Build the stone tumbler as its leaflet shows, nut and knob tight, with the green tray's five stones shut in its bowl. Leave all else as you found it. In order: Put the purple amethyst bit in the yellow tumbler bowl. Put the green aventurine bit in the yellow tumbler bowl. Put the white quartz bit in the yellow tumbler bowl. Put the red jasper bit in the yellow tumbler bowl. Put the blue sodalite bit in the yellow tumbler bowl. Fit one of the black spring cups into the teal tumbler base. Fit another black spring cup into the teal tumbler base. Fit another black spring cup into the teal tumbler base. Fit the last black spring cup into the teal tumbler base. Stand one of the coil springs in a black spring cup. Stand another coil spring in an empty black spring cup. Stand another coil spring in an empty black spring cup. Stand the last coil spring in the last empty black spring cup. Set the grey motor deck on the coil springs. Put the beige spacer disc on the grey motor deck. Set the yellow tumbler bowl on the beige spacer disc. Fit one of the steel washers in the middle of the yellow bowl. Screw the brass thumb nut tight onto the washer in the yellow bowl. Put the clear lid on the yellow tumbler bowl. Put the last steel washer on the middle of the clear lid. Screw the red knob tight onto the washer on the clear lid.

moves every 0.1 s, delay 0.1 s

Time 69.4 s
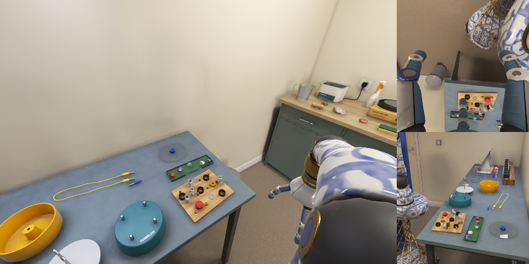C534 R576627319500600500401500484142t500418647i571541647m429541647e531537256 E490534

hold
R500498500
R500492500e500492500
R500483500e500483500
R500477500e500478500
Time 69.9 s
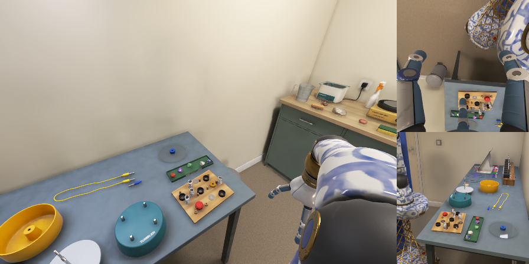C534 R576626319500600500401500484142t500418647i571541647m429541647e531537256 E490534

R500474500e499478499
R500475500e500479499
R500478500e500479500
R500479500e500479500
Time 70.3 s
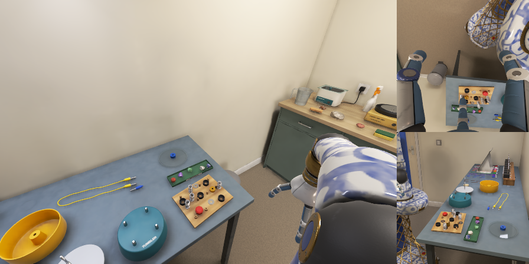C534 R576625319500600500401500484142t500418647i571541647m429541647e531537256 E490534

R500480500e500479500
R500479500e500479500
R500480500e500479501
R500485500e501479502
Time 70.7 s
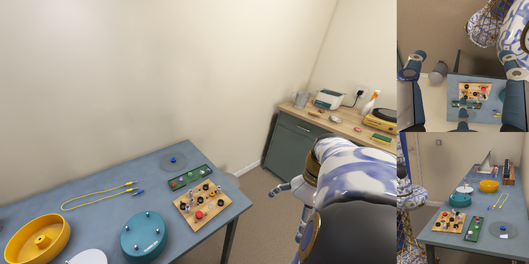C534 R576625319500600500401500484142t500418647i571541647m429541647e531537256 E490534

R500492500e501485502
hold
hold
hold
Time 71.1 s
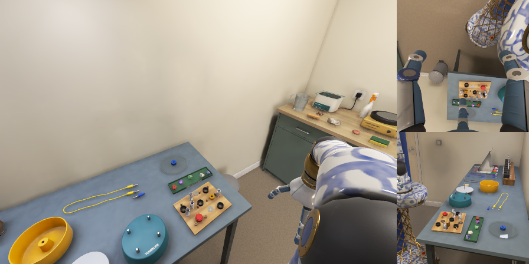C534 R576627319500600500401500484142t500418647i571541647m429541647e531537257 E490534

hold
hold
B502505500
B505516500
B510529500
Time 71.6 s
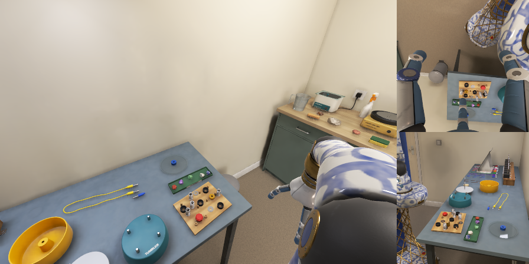C534 R576627319500600500401500484142t500418647i571541647m429541647e529537257 E490534

B514541499
B517550499
B519556499
B520559500
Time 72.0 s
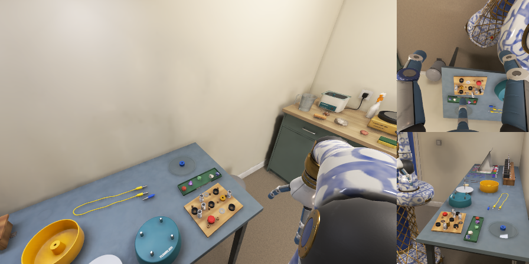C534 R576627319500600500401500484142t500418647i571541647m429541647e528537257 E490534

B520559500
B518554500
B516547499
B513538499
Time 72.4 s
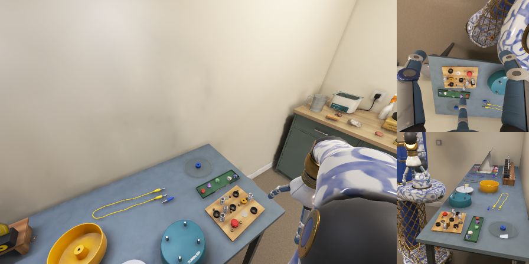C534 R576627319500600500401500484142t500418647i571541647m429541647e529537257 E490534

B509527500
B505514500
hold
hold
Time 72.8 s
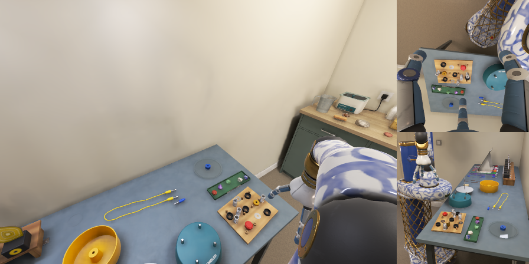C534 R576627319500600500401500483142t500418647i571541647m429541647e532537256 E490534

hold
hold
hold
hold
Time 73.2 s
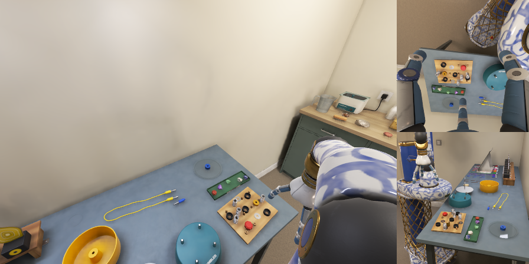C534 R576627319500600500401500484142t500418647i571541647m429541647e531537256 E490534

E504503
E524516
E555535
E584554
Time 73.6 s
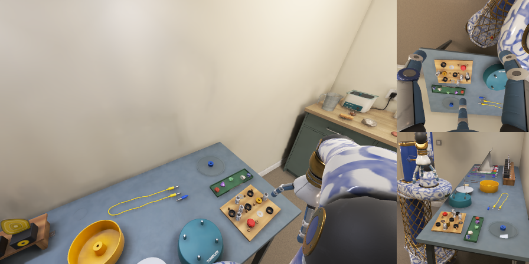C537 R583625313500600500400500492142t500418647i571541647m429541647e534535254 E495537

E598563
E589558
E561540
hold
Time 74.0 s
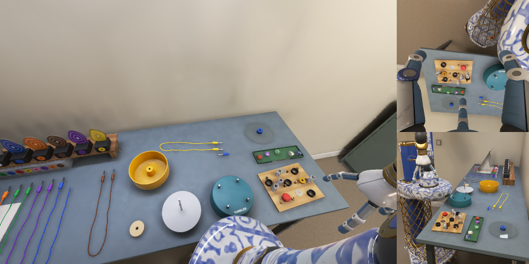C551 R610619279500600500404500528142t500418647i571541647m429541647e542529242 E516550

hold
hold
hold
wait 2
R499505508500498500500
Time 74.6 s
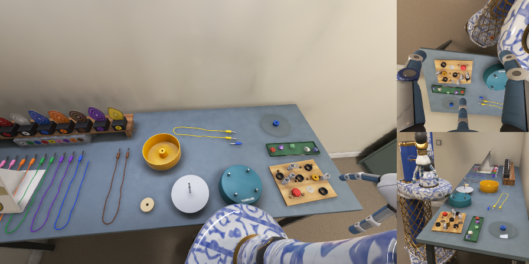C553 R612619275500600500405500533142t500418647i571541647m429541647e543529241 E519552

R499510517500496500500
R499513524500494500500
R499514527500494500500t500503500i498499500m502499500
R498514529500494500500t500508500i493496500m507496500
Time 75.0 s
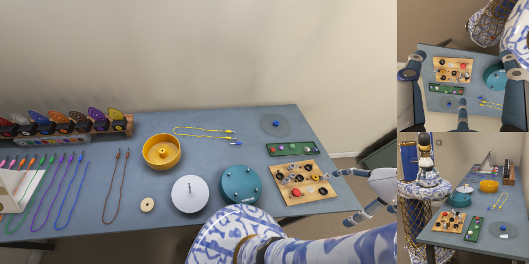C553 R612623282500600500404500526142t500418647i571541647m429541647e548529245 E519552

R498514529501494500500t500512500i490494500m510494500
R498514530501494500500t500511500i490495500m509495500
R498513529501494500500t500508500i491495500m509495500
R498513529501494500500t500506500i491495500m509495500
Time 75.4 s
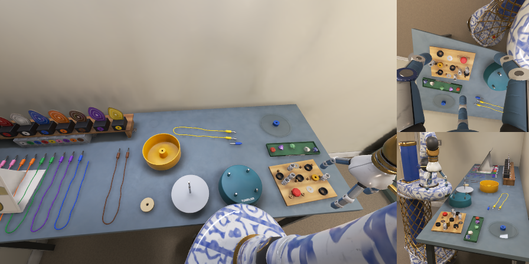C553 R611629295500600500402500518123t500431647i560535647m440535647e554530251 E519552

R497513529500494500500t500505500i491494500m509495500
R498512530500494500500t500505500i491495500m509495500
R498512530501494500500t500506500i491495500m509495500
R498512529501494499500t500507500i490495500m509495500
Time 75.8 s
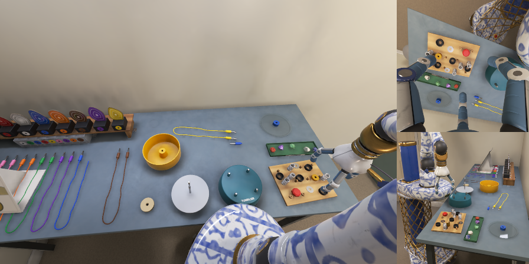C553 R610635307500600499400500509103t500437647i550529647m450529647e561532259 E519552

R498512529501494499500t500508500i490494500m510494500
R498512530501494500500t500508500i490494500m510494500
R498512530500494500500t500508500i490494500m510494500
R498512530500494500500t500508500i489494500m510494500
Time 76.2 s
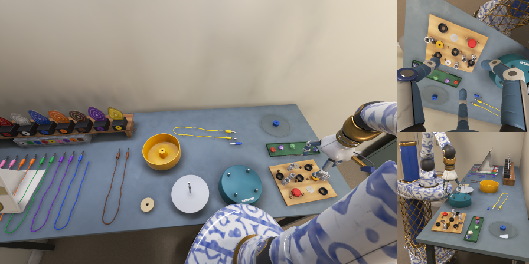C553 R609640320500600500400500500079t500447647i538522647m461523647e566535267 E519552

R498512530501494500500t500509500i489494500m511494500
R498511529501494500500t500511500i489493500m511494500
R497511529501494500500t500512500i495497500m505497500
R498512529501494500500t500513499i495497499m505497499
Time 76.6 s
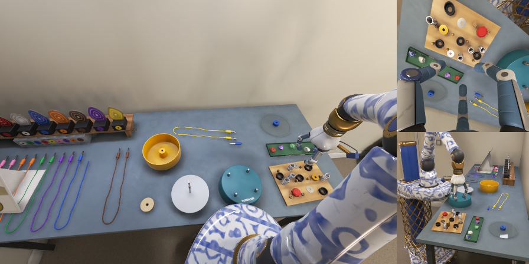C553 R608645333500600499400500491053t500458647i526515647m473516647e571540276 E519552

R498512529501494500500t500513499
R498512529500493500500t500504499i492496498m508496498
R498513529500493499500t500512496i481489492m520488492
R498513529501492499500t500503500i500500501m501500500
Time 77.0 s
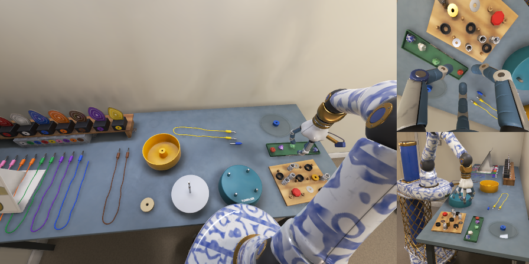C553 R608650345500600499402500481037t500470646i521512646m478513646e575546285 E519552

R498514529501492500500t500509498i493496497m507496497
R498515528501491500500t500498502i510506504m490506504
R498516528501490500500i507504502
R498517526501489500500
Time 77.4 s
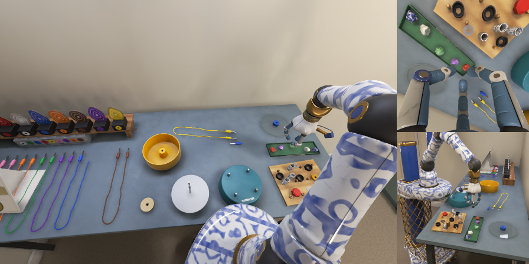C553 R607657357500600500405500469026t500476645i517510645m483510645e578554294 E519552

R499519522500488500500
R500516514500490500500
R499511507501492500500
R500505502
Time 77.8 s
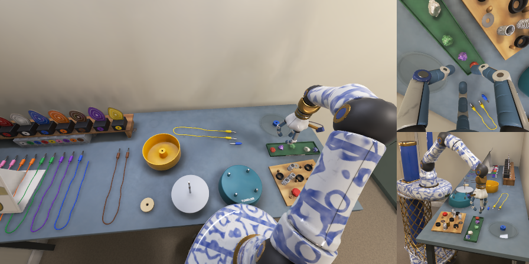C553 R606664365500600499411499454036t500474646i522513647m477513647e581561299 E519552

R500503500501498499500
hold
R500500500500500500500
hold
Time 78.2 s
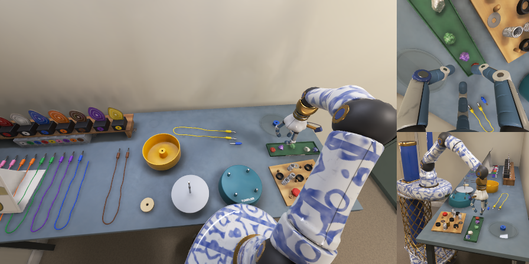C553 R606665366500600500413500451037t500474646i523513647m477513647e581561300 E519552

hold
hold
R501507498
R503517496
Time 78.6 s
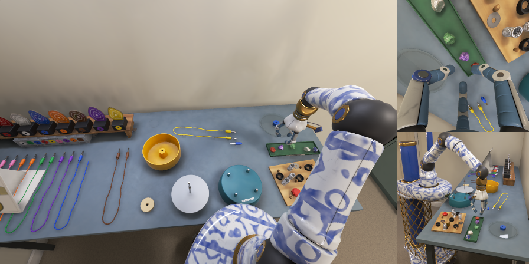C553 R606665366500600500412500452037t500474646i523513647m477513647e581562300 E519552

R504528494
R505534494
R503531495
R501523498
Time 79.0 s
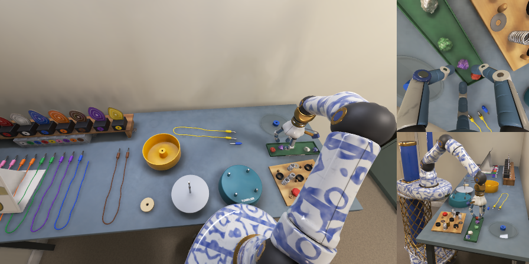C553 R608678363500600500412500452037t500474646i523513647m477513647e584567302 E519552

R500516499
R500511500
R500505500
hold
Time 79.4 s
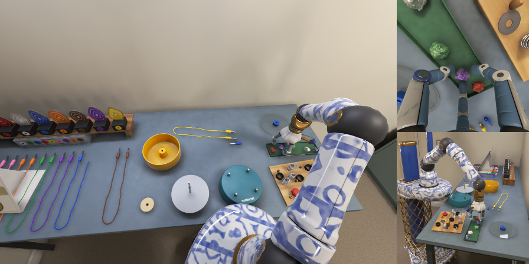C553 R608684363500600500412500452037t500474646i523513646m477513647e585570304 E519552

Rt500502500i498499500m502498500
Rt500504500i496498500m504497500
Rt500504500
Rt500504500i496497500m504498500
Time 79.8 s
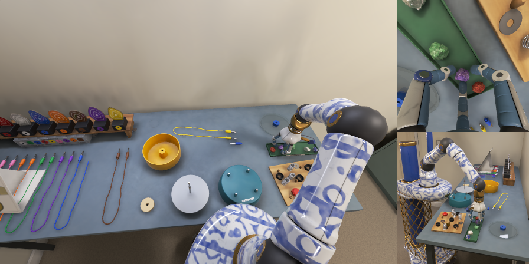C553 R608684363500600500412500452030t500477646i520512646m480511647e585570304 E519552

Rt500504500i496497500m504498500
Rt500504500i496497500m504498500
Rt500499500i498499500m505498500
Rt500502499i496498498m504498498
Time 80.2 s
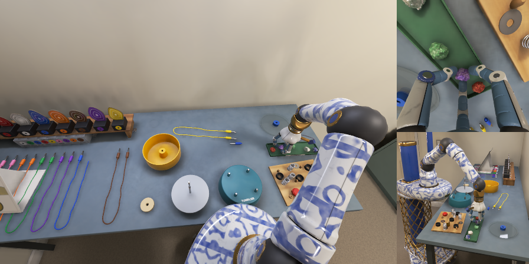C553 R608684363500600500412500452026t500479647i518510647m482510647e585570304 E519552

Rt500505498i493496497m506496497
Rm505497497
Rt500503498i496498498m503498498
Rt500503499
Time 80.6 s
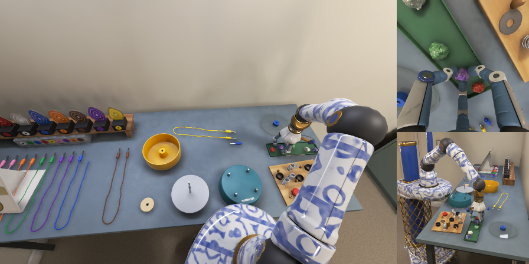C553 R608684363500600500412500452024t500480646i517510646m483510646e585570304 E519552

hold
R500499500
R500494500
R498486500
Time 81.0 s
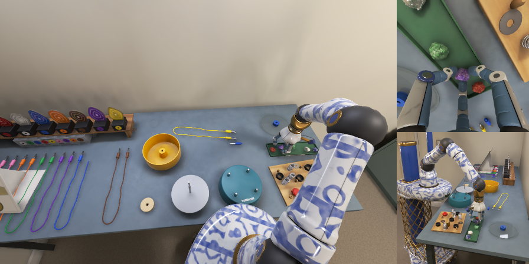C553 R608683363500600500412500452024t500480646i517510646m483510646e585569304 E519552

R489476499501500498500
R478470498502501495500
R465470498502502495500
R455475498502501496500i496497498
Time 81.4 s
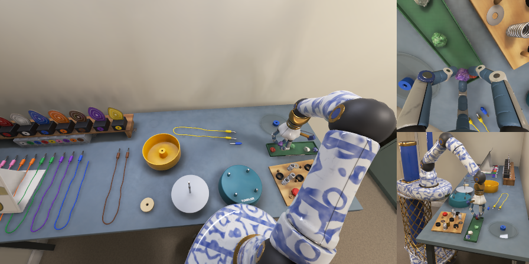C553 R600672363505600503412506453024t500480646i517510646m483510646e577559300 E519552

R449480498501501496500i496496498m504498498
R447484497501501496500t500504498
R447487497501501497500m505497498
R447489497501501497500i495496498e465487495
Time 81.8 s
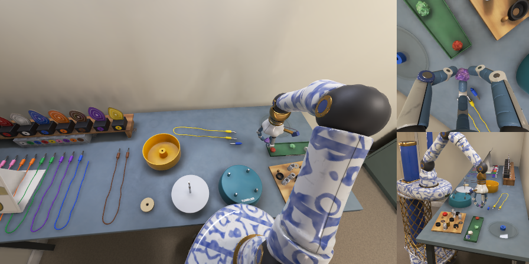C553 R578665362511599505412512454024t500480646i518510646m483510646e562550297 E519552

R446491497501501497500e465490495
R446492498501500498500e468492495
R446492498501500498500e471494496
R446493497501501498500
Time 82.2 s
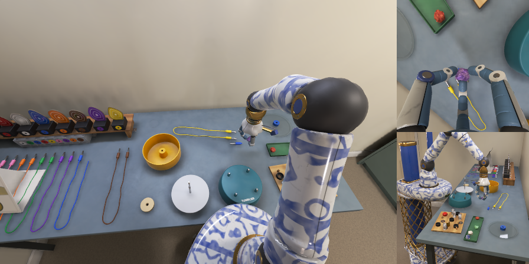C553 R555661361515599507412517455024t500480646i518509646m483510646e548546294 E519552

R447494497501501497500
R446495497
R445496497501500498500
R446496497501501498500
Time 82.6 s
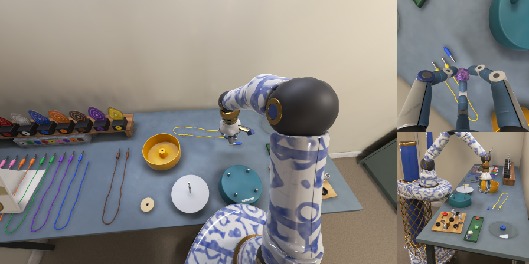C553 R532659360519598508412521457024t500480646i518509646m483510646e537546293 E519552

R446497497501501497500
R446498498501501498500
R445499497501500498500
R446499497502500498500
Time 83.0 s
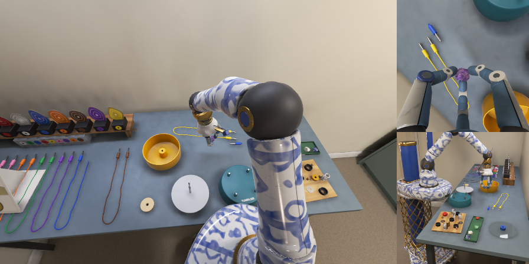C553 R509658359523597510413525458024t500480646i518509646m483510646e525549294 E519552

R446500497502501497500
R445500497502501497500
R445501497502501497500
R445503497502501497500i494497497m503496498
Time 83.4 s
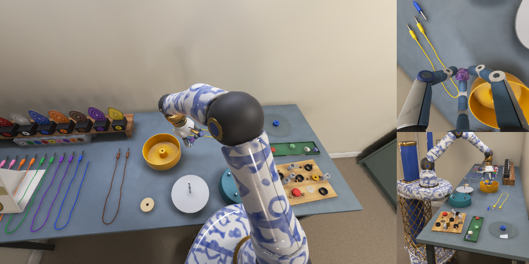C553 R486658358528595512413530460024t500480646i518509646m483510646e512555295 E519552

R447506497502501496500e463527501
R451508497502501496500e463529500
R464509498503501496500
R478510499503500497500t500505498i496496498m505498498
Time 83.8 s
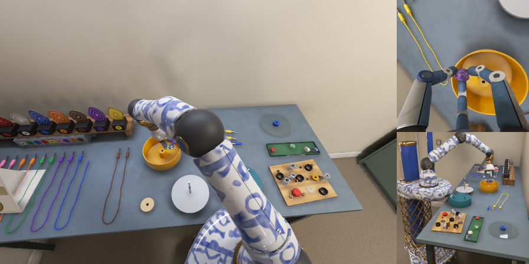C553 R467661357534593514415537462024t500480646i517510646m482508646e498567296 E519552

R491506500502500498500
R497502500
hold
hold
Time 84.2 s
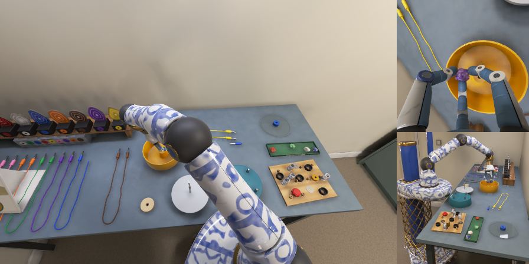C553 R464663357536592516416539463024t500480646i517510646m483509646e495570296 E519552

hold
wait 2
R502508502
R503518504
R503529504
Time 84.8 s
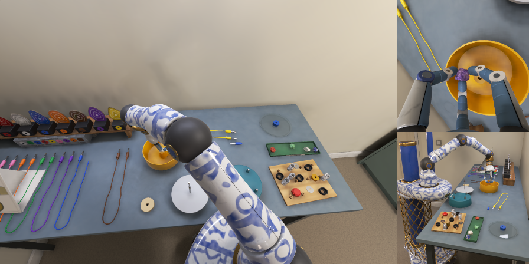C553 R464667357536592516416539463024t500480646i517510646m483509646e494572297 E519552

R501534502
R500531500
R500524500
R500516500
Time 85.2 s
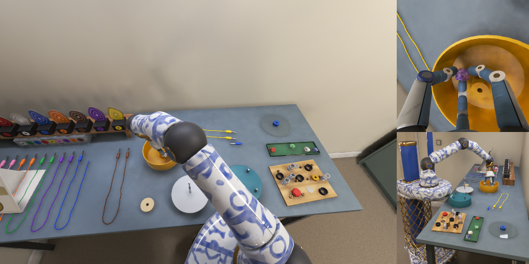C553 R465679358536592516416539463024t500480646i517510646m483509646e492578299 E519552

R500512500500500500500t500503499i496497498m503499499
Rt500501500i499499500m501500500
R500502500t500499500i501500500m499500500
Rt500499500i501501500m499501500
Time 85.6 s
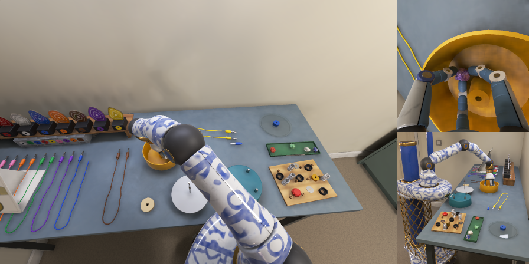C553 R465682358536592516416539463025t500479646i518510647m483509646e491580300 E519552

Rt500499500m499501500
hold
Ri501501500m498501500
Rt500499500
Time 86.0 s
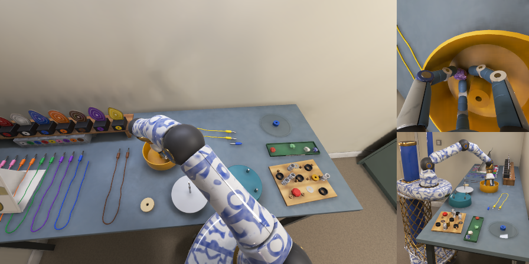C553 R465682358536592516416539463027t500478646i519511646m482510646e491580300 E519552

hold
Rt500499500m499501500
Ri501500500
R500498500t500499500
R500490500
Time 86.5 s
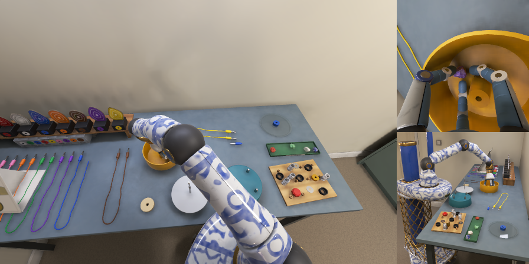C553 R465682358536592516416539463030t500477646i520511646m480511646e491580300 E519552

R500480499
R501472499
R502468500
R507467501499500502500
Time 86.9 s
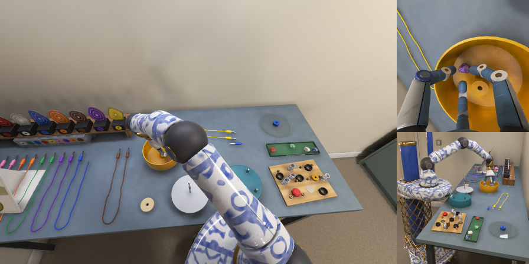C553 R465672358536592516416539463031t500477646i520511646m480511646e494574298 E519552

R516468500498499503500t500497500i503502500m497502500
R533474501497499504500t500495500i505503500m495503500
R547482502497499504500i504503500
R554489503497499504500
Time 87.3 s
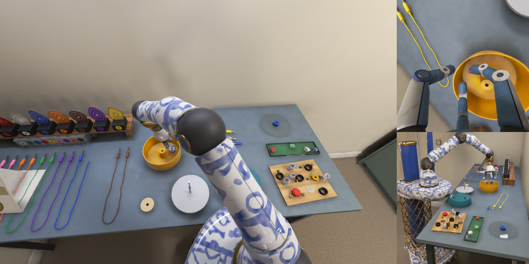C553 R477661358530594513414533461039t500473646i524513646m476514646e505561297 E519552

R556492503498499503500
R556494502498499503500
R555496502498499503500
R556497503498499502500
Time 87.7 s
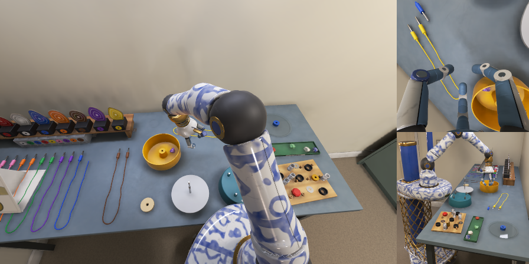C553 R501659359525596511413527458041t500472646i524514646m475514646e520551295 E519552

R556498503498499502500
R555499502499499502500
R556499502499500502500
R557500502498500502500
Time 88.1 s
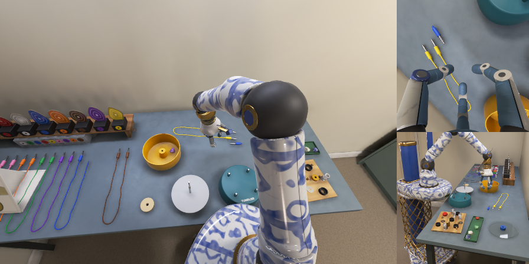C553 R524658360521597510413523457041t500472646i524514646m475514646e533546294 E519552

R556500503498499502500
R555501503499499502500
R556501502499500502500e524499499
R556502502499500502500e524501501
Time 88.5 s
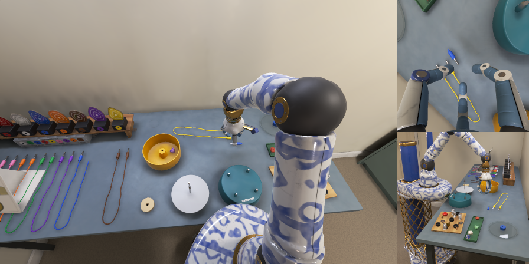C553 R548658361518598508412519456041t500472646i524514646m475514646e544545293 E519552

R555502503499499502500e526502502
R556503502499499502500e528504503
R556504502499499503500e529506503
R555504503499499503500
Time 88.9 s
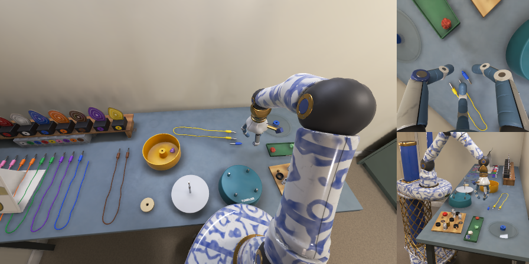C553 R571660362514599506412515454041t500472646i524514646m475514646e556547294 E519552

R556504503499500502500
R556505502499500502500
R556506502499499503500
R555507502499499503500
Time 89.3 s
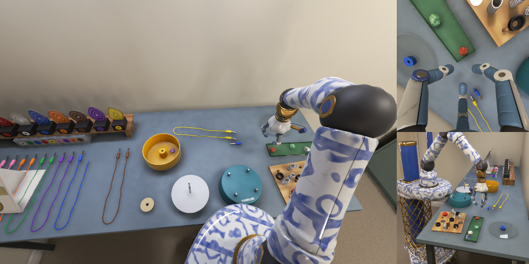C553 R595662363509599504412510453041t500472646i524514646m475514646e570552296 E519552

R555508502499499503500
R554510502498499504500
R551512502498499504500
R538513501499499504500
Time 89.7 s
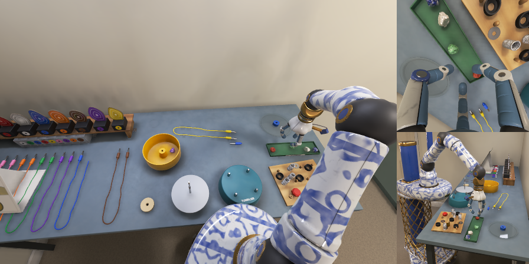C553 R617667364503600501413503452041t500472646i524514646m475514646e584563299 E519552

R522512501499499503500
R510507500499499502500
R503503501
R501500500
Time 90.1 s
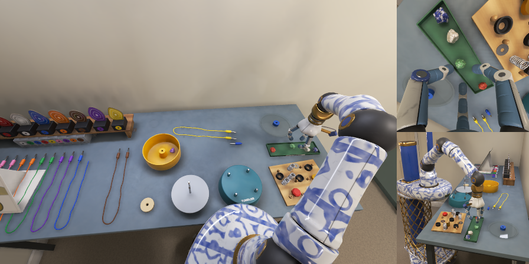C553 R623670364500600500413500450041t500472646i524514646m475514646e589569300 E519552

hold
hold
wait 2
R500510501
R500521501
